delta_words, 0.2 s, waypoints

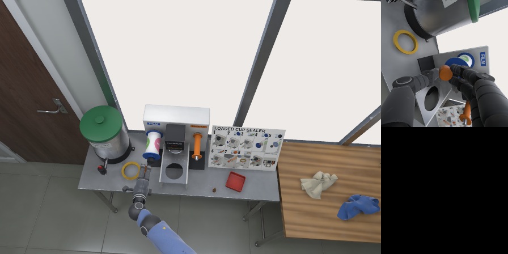R -206 1302 485, -2 49 87, 27 -83 48, 21, tips 0 -22 176, 15 22 178, -15 20 178. Base. Camera 1550, 2 86 50, 100 -3 0

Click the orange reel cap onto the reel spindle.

R right 56 up 12 near 6 tipaway 7 cw 3 tipleft 5 close 15t500516494i500487496m500488496 B500500500
